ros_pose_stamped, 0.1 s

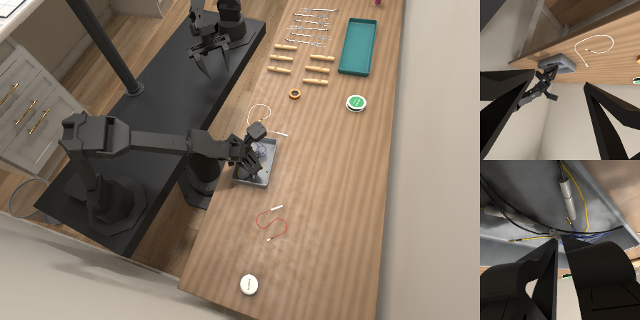R 449 -136 30, 25 47 -85, -88 48 0, 5. L 228 61 167, 57 -52 -64, 68 73 0, 66. Camera 653 -506 818, -28 38 -88, 90 42 -11
right_pose: {position: {x: 0.4489, y: -0.1361, z: 0.0301}, orientation: {x: -0.491, y: 0.827, z: 0.143, w: 0.235}}
right_gripper: {position: 0.0054}
left_pose: {position: {x: 0.2279, y: 0.0606, z: 0.1669}, orientation: {x: 0.329, y: 0.842, z: -0.155, w: 0.398}}
left_gripper: {position: 0.0660}

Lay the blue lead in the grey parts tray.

right_pose: {position: {x: 0.4503, y: -0.1369, z: 0.0262}, orientation: {x: -0.492, y: 0.827, z: 0.141, w: 0.232}}
right_gripper: {position: 0.0000}
left_pose: {position: {x: 0.2278, y: 0.0605, z: 0.1667}, orientation: {x: 0.330, y: 0.842, z: -0.154, w: 0.397}}
